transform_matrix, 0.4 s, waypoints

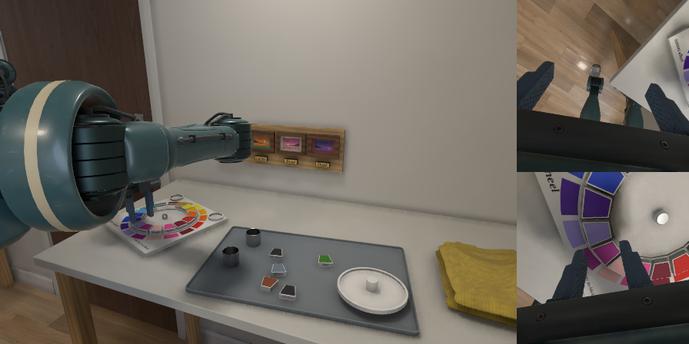R 472 -132 59, 0 0 -100, 69 -72 1, 39. L 499 162 221, 0 0 -100, 0 -100 0, 110. Base. Camera -356 -425 450, 95 -2 -32, -3 -100 -2
right matrix: 0.719 0.695 0.003 0.472 0.695 -0.719 -0.004 -0.132 -0.001 0.005 -1.000 0.059; gripper: 0.039
left matrix: 1.000 0.000 0.000 0.499 0.000 -1.000 -0.001 0.162 0.000 0.001 -1.000 0.221; gripper: 0.110
base: 0.000 0.000 0.000

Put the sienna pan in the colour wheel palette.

right matrix: 0.620 0.785 -0.004 0.379 0.785 -0.620 -0.002 -0.254 -0.004 -0.002 -1.000 0.066
left matrix: 1.000 0.000 0.001 0.499 0.000 -1.000 0.000 0.161 0.001 0.000 -1.000 0.222
